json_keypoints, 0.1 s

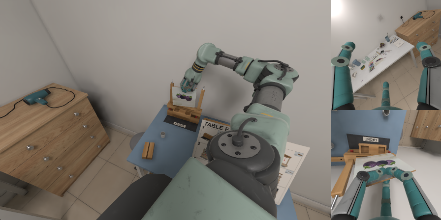R 407 -606 290, 33 6 -94, 94 -9 32, 1, tips 0 -7 146, 6 3 146, -10 6 148. L 214 592 579, 95 9 -30, 8 -100 -4, 142, tips 0 82 147, 71 -41 147, -71 -41 147. Base. Head -48 43. Camera 78 -63 703, 49 -55 -68, -74 -67 0
{"right": {"points": [368.1, -613.9, 403.6, 397.5, -605.2, 287.1, 417.1, -607.1, 293.8], "thumb": [0.0, -7.2, 145.9], "index": [5.9, 2.7, 146.1], "middle": [-9.6, 6.2, 147.5]}, "left": {"points": [100.4, 581.3, 615.4, 220.7, 510.8, 576.1, 208.0, 672.3, 582.2], "thumb": [0.0, 82.0, 146.6], "index": [71.1, -41.0, 146.5], "middle": [-71.1, -41.0, 146.5]}, "base": [0.0, 0.0, 0.000], "head": [-0.839, 0.746]}

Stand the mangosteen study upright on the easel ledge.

{"right": {"points": [362.5, -625.6, 396.3, 393.5, -618.0, 279.8, 420.0, -625.0, 290.0], "thumb": [0.0, 7.1, 137.8], "index": [-14.0, 1.4, 135.7], "middle": [13.5, -10.9, 129.5]}, "left": {"points": [100.6, 581.6, 615.3, 220.8, 511.1, 576.0, 208.2, 672.6, 582.0]}, "base": [0.1, 0.0, 0.000], "head": [-0.837, 0.745]}
